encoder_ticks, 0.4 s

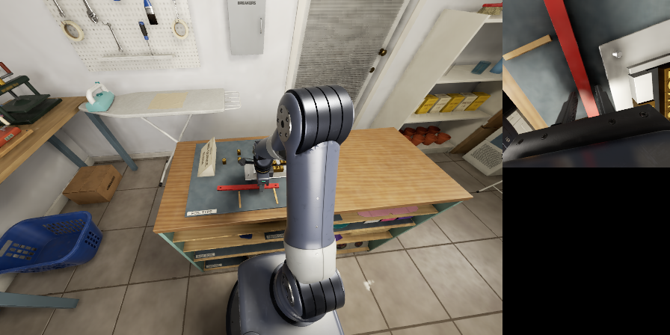R joints -7 35 100 1 45 -80, 458 51 21, 0 1 -100, 100 -6 0, 36. Torso joints 512. Base. Head -6 49. Camera 19 145 655, 66 -7 -75, -11 -99 0
1969,2444,3186,2055,2562,1138,36,512,0,0,2048,1976,2601

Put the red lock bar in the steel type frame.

1968,2445,3183,2055,2564,1139,9,512,0,0,2048,1976,2601
